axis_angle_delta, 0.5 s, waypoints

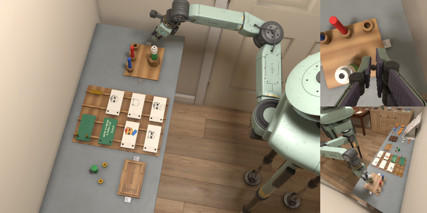R 804 -196 146, 41 2 -91, 5 -100 0, 7. Base. Camera 313 731 1579, 20 -40 -90, -88 -47 2

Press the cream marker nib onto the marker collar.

position: -1.4 4.6 3.0; rotation: -0.33 0.87 0.37 0.1; gripper: 0.0
base: 0.0 0.0 0.0
